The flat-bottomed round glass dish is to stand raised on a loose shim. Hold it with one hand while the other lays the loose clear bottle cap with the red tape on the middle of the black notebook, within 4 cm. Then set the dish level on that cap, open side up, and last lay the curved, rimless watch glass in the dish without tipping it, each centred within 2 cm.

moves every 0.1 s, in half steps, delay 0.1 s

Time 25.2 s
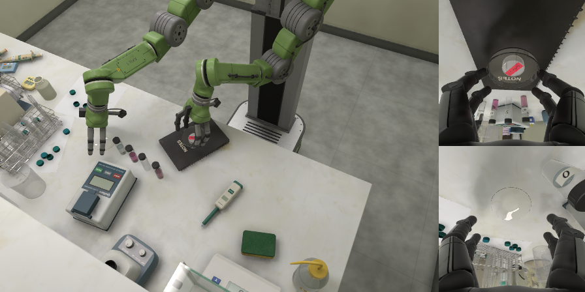C557 R381714402462592490526500403116t518434647i518566647m482566647r482434647e450659472 L464714401467591476559500419083t518551646i518452647m482454647r482546647e541690457

R504526502t500506500i500489500m500489500r500511500 L503496501t500503500i500497500m500497500r500503500
R504518502t500505500i500489500m500489500r500511500 L503492501t500503500i500497500m500496500r500504500
R504510502t500505500i500489500m500489500r500511500 L503478501t500507500i500492500m500490500r500510500
R504502502t500506500i500491500m500496500r500504500 L506464499t500511500i500487500m500486500r500515500
Rt500507500i500496500m500496500r500504500 L521450493500496500500t500513501i500484500m500483500r500517500
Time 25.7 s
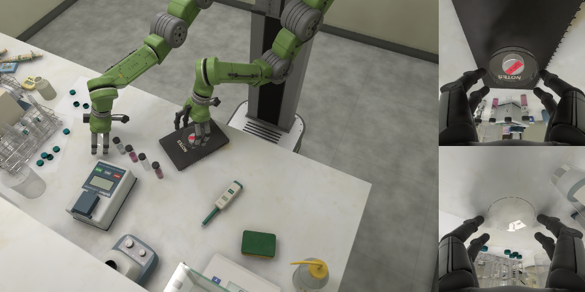C557 R381721402462592490526500403088t518446647i518549647m482549647r482451647e450660472 L464712401467591476559500419092t518555646i518447647m482449647r482551647e540690457

R504498502t500508500i500497500m500496500r500504500 L538446483500492500500t500510500i500489500
Rt500499500i500497500 L562466472500486500500
R504496502t500499500i500493500m500494500r500506500 L584488461500482500500t500501500
R504484502t500501499i500491499m500493499r500507499 L593498456500480500500
R504470502t500504499 L594500455502480499500t500499500
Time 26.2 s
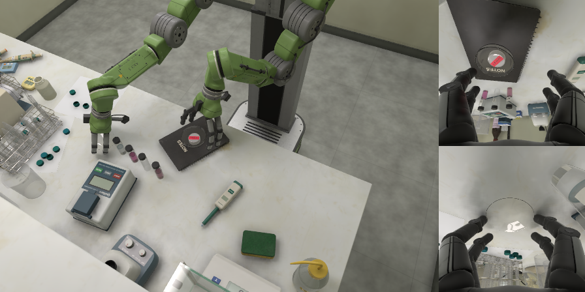C557 R381721402462592490526500403078t518450647i518544647m482543647r482457647e450660472 L476703394469591472567500425121t518569647i518432647m482432647r482568647e543690453

R504452502t500507500i500493500m500495500r500505500 L593500456501480497500
R505442504 L591500457499480498500
R505448504t500506500i500494500 L586498460500480500500
R502460503t500504500 L579500464500482500500
R501478502t500503500i500494499m500501500r500499500 L560500473499486498500
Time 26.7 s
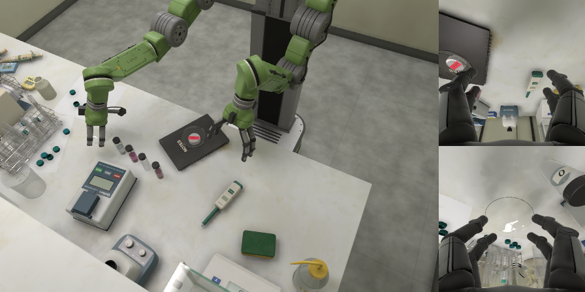C557 R381710402462592490526500403075t518451647i518542647m482536647r482464647e450659472 L501703382475591468579501439120t518568647i518432647m482432647r482568647e554694451

Rm500502500r500498500 L540500482499490498500
Rt500502500i500495500 L520498491
Ri500496500m500502500r500498500
Rm500502500r500498500
Rm500501500r500499500
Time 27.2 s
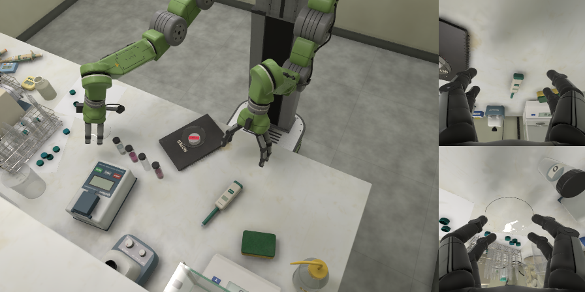C557 R381708402462592490526500403076t518451647i518542647m482537647r482462647e450657472 L510703378478591466584500445120t518568647i518432647m482432647r482568647e557694450

R504496502t500504500i500494500m500499500r500501500
Rt500505501i500493500m500497500r500503500
R510496510500496500500t500506500i500492499
R524496521502490499500t500505500
R541494539502482496500t500504500i500494500m500500499r500500499
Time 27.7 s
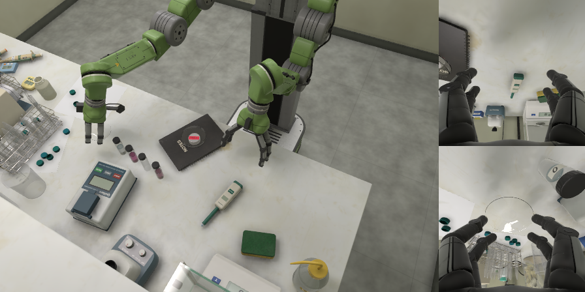C557 R382707403462592489527500404075t518451647i518542647m482536647r482463647e450659472 L510703378478591466584500445120t518568647i518432647m482432647r482568647e557694450

R557488555502474496500t500503500i500495500m500501500r500499500
R571488563502468496500m500502500r500498500
R581488562502466496500t500502500i500495500m500502500r500498500
R585490544502466496500m500502500r500498500
R586494513502466496500i500496500m500502500
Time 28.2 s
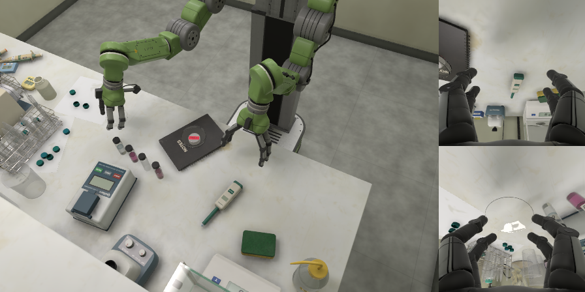C557 R398705416468593482550500413075t518451647i518542647m482537646r482463646e460675486 L510703378478591466584500445120t518568647i518432647m482432647r482568647e557694450

R592498487502464499500t500504500i500495500m500499500r500501500
R598500474500464500500t500505500i500493499m500498500r500502500
R601500470500466500500t500506500m500497500r500503500
R601498470500468500500t500505500r500502500
R601498470497466499500t500504500i500494500m500499500r500500501
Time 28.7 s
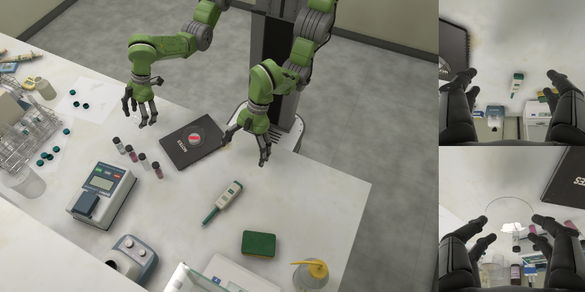C557 R423704413475593473575501434075t518451647i518542646m482537646r482463646e471681491 L510703378478591466584500445120t518568647i518432647m482432647r482568647e557694450

R600498469497466499500t500503500i500495500m500501500r500498500
R600500469497466499500m500502500
R600500469497466499500t500502500i500496500m500503500r500498500e530498497
R593500470498466501500e527498494
R586500474498466501500e521500493
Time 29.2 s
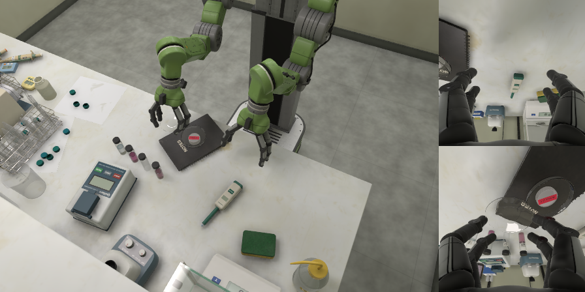C557 R450705404485592465592500460075t518451646i518542647m482537646r482462647e480683491 L510703378478591466584500445120t518568647i518432647m482432647r482568647e557694450

R570508481497472499500t500503500i500495500e518504495
R551522485499484498500t500505500i500494500m500498500r500501500e513508499
R532530491r500502499e510510501
R514524497e506508506
R503514501t500503501r500501500
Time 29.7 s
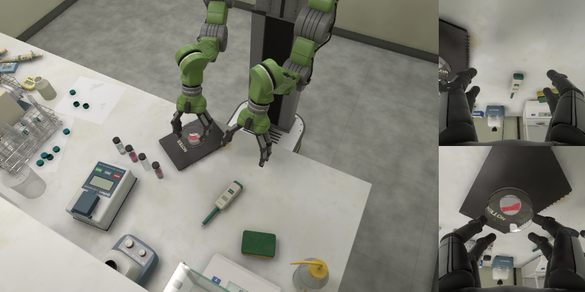C557 R467709399492592462598500479075t518451646i518542647m482537646r482462647e486684491 L510703378478591466584500445120t518568647i518432647m482432647r482568647e557694450

R500506504t500503500m500501500r500499500
Ri500495499
R499498503498498501500t500503500i500496500m500502500r500498500
Rt500502500
R501500502500500500500
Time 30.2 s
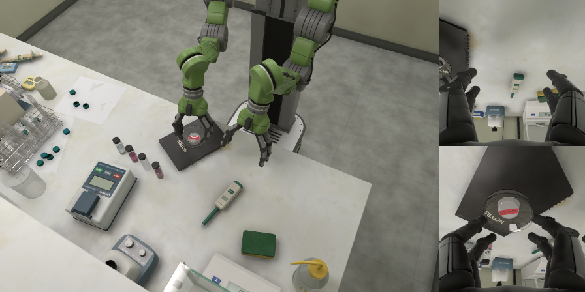C557 R467711398492592462598500480075t518451646i518542646m482538646r482462646e486685492 L510703378478591466584500445120t518568647i518432647m482432647r482568647e557694450

Rt500501500i500498500
Rt500501500i500499500m500499500r500501500
Rt500499500i500501500m500501500r500499500
Rt500498500i500502500
Rt500497500i500502500m500503500r500497500
Rt500497500i500503500m500503500r500497500
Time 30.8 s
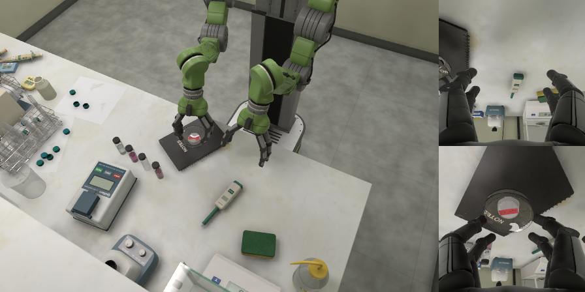C557 R468711398492592462598500480078t518449646i518543647m482539646r482461646e486685492 L510703378478591466584500445120t518568647i518432647m482432647r482568647e557694450

Rt500493500i500510500m500514500r500486500
Rt500489500i500515500m500519500r500482500
Rt500490500i500514500m500518500r500482500
Rt500495500
Rt500501500
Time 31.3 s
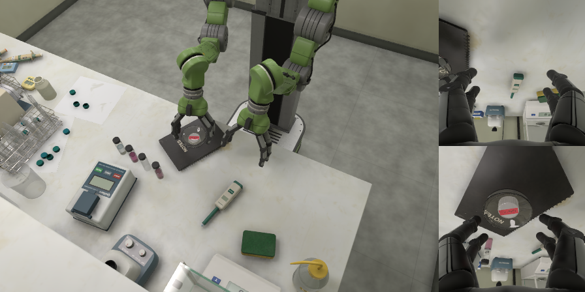C557 R468711398492592462598500480103t518438647i518557647m482556647r482444647e486685492 L510703378478591466584500445120t518568647i518432647m482432647r482568647e557694450

hold
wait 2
R499496503
R499494503
R501484502
R501470502
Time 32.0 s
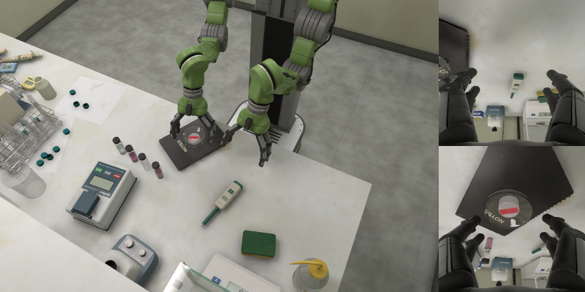C557 R467710399492592462598500480105t518439647i518560647m482561647r482439646e486685492 L510703378478591466584500445120t518568647i518432647m482432647r482568647e557694450

R493454511500502500500
R476446527500508500500
R458452547500514500500
R441472566500518500500
R431486576500520500500
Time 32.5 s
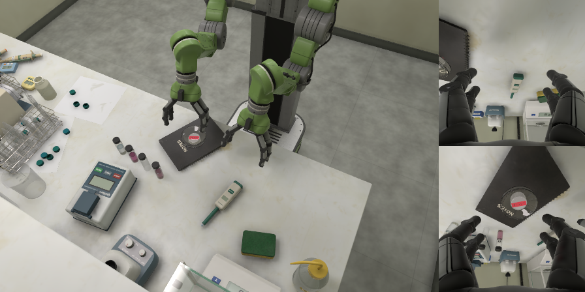C557 R461699405489592462596500473105t518439647i518560647m482561647r482439646e484682492 L510703378478591466584500445120t518568647i518432647m482432647r482568647e557694450

R428490580502522499500
R427490578502522499500
R427492578501524502500
R429492577501522502500
R431492574503522501500
